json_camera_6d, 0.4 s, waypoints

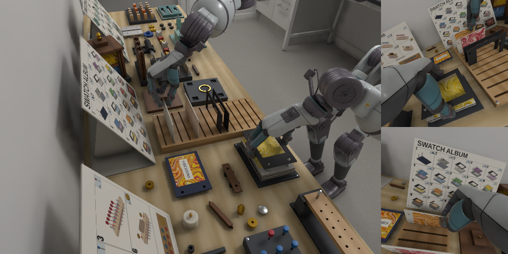R -89 -86 898, 2 91 42, -100 5 -6, 0, tips 22 45 153, 25 71 155, 9 54 93. L 233 54 804, -5 63 77, 95 -21 23, 97, tips 21 0 154, 30 -119 155, 6 -116 155. Base. Camera 650, -1 -74 -67
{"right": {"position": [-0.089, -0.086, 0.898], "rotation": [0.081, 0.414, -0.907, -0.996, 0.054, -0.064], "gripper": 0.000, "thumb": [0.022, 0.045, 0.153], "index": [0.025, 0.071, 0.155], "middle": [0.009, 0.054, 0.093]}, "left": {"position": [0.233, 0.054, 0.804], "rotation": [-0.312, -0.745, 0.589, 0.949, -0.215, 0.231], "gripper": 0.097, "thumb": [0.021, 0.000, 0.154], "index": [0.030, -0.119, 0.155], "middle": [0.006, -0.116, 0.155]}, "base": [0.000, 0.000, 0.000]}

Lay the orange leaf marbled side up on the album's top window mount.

{"right": {"position": [-0.089, -0.086, 0.898], "rotation": [0.081, 0.414, -0.907, -0.996, 0.054, -0.064], "gripper": 0.001, "thumb": [0.022, 0.045, 0.153], "index": [0.025, 0.070, 0.155], "middle": [0.009, 0.054, 0.093]}, "left": {"position": [0.234, 0.053, 0.806], "rotation": [-0.312, -0.745, 0.590, 0.949, -0.214, 0.231], "gripper": 0.082, "thumb": [0.022, -0.015, 0.156], "index": [0.029, -0.110, 0.157], "middle": [0.006, -0.111, 0.155]}, "base": [0.000, 0.000, 0.000]}
